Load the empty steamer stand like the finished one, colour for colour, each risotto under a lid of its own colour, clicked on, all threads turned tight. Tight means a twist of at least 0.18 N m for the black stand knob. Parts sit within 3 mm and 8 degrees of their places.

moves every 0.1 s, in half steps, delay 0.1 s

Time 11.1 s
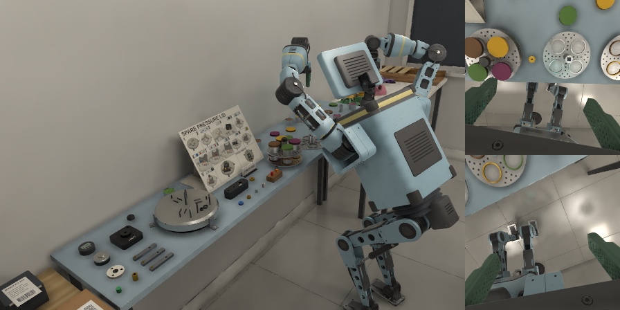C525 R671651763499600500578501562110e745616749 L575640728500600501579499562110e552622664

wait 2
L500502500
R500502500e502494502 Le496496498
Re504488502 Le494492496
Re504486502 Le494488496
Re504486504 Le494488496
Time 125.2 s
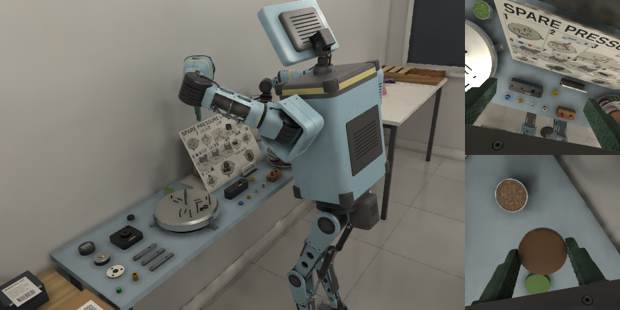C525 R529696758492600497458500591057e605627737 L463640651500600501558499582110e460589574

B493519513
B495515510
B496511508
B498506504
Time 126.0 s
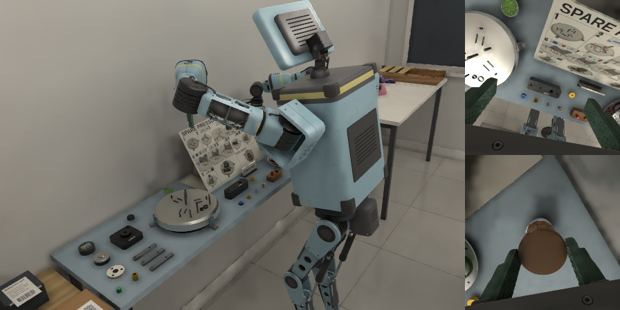C525 R518696746492600496453500588057e595627728 L457640636500600501554500584110e458589558

hold
hold
R500500500
hold
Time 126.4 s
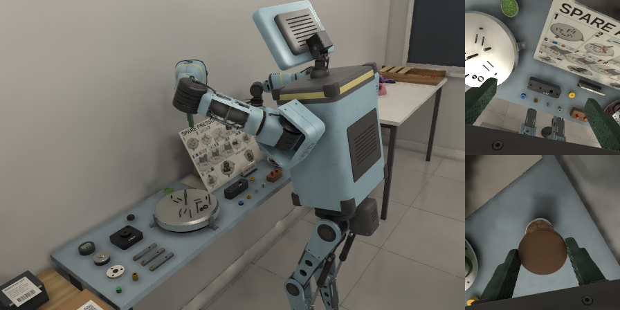C525 R518696745492600496453500588057e595627728 L457640635500600501554500584110e458589558

hold
hold
R500518496
R500536492
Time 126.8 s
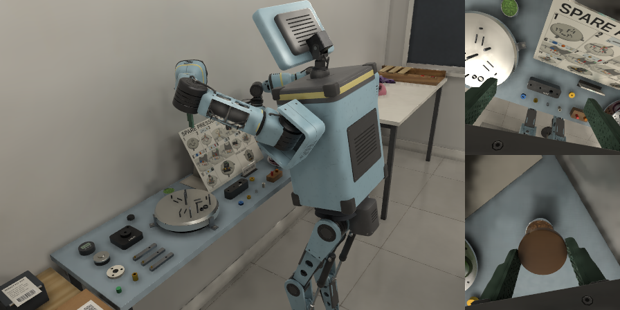C525 R518696745492600496453500588057e595627728 L457640636500600501554500584110e458589558

R502554492
R500556494
R500552496
R500540500
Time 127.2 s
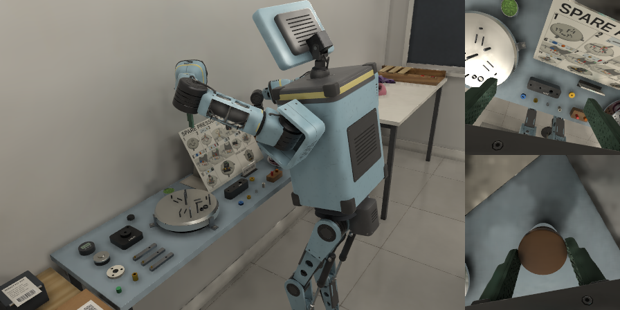C525 R518708744493600496453500588057e594632728 L457640636500600500554500584110e458589558

R500530502
R500524500
R500516500
R500518500
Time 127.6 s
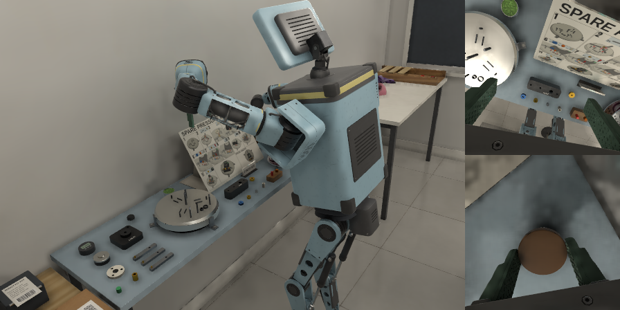C525 R518713744492600496453500588057e593635727 L457640635500600501554500584110e458588558

R500522500
R500526498
hold
R500524500
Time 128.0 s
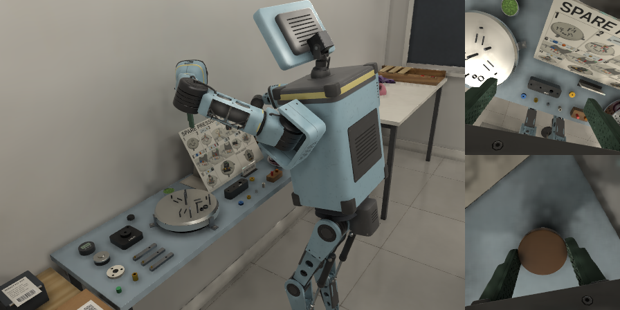C525 R518713744492600496454500589057e592636727 L457640635500600501554500584110e458589558

hold
hold
R500504500e500492502
R500482500
R504444502500502500500
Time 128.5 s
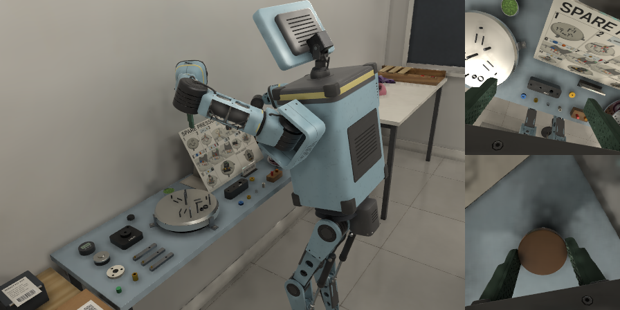C525 R518713744492600496453500588057e592635727 L457641636500600500554500584110e458589558

R508408506500506500500
R523404511500510500500
R537418516500518500500
R553436527500528500500e557464511
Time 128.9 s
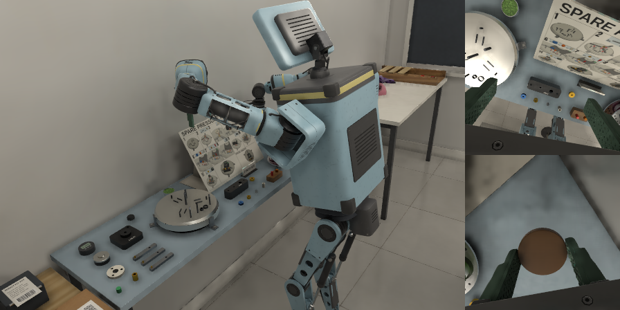C525 R521696746492600497459499591057e597628729 L457640635500600501554500584110e458589558

R568456537498534500500e565470509
R582474544498540500500
R590488546500544500500
R592494547500546500500
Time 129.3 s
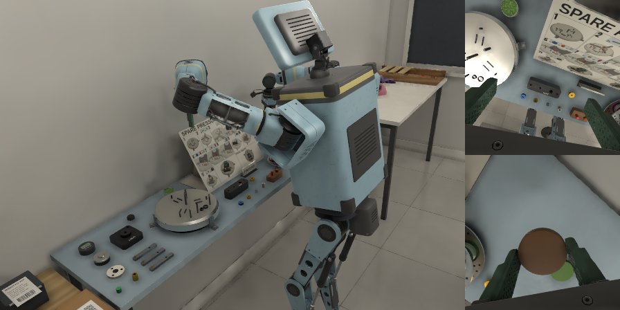C525 R539687755491600499489500599057e616622731 L457640636500600501554500584110e458589558

R592498547500546498500
R590498548500546498500
R590496548500546500500
R592496547500546500500e561494487
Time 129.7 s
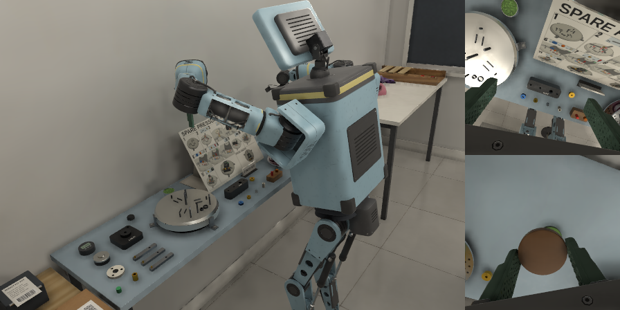C525 R557686764491600502520500598057e628622730 L457640636500600501554500584110e458589558

R592496547500546500500
R590496548502546500500
R590498548500546498500
R590496548500546498500
